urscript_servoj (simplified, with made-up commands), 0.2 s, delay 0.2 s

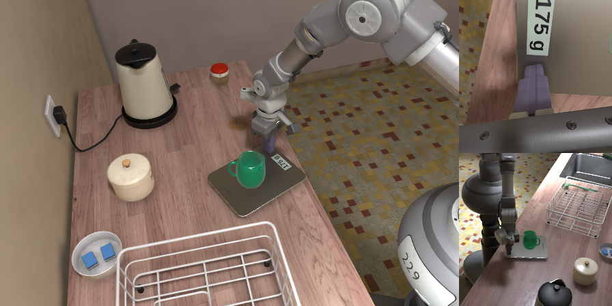R joints 51 54 -9 93 12 34 -9, 315 -451 30, 0 0 -100, 85 53 -1, 0. Torso joints 248. Camera 591 232 774, -16 -68 -72, -96 28 -5
servoj([0.8941, 0.9386, -0.1572, 1.6175, 0.2138, 0.6016, -0.1579])
rq_move(255)
set_torso([0.248])

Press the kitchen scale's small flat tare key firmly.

servoj([0.8952, 0.8275, -0.1729, 1.6401, 0.2004, 0.6847, -0.1611])
rq_move(146)
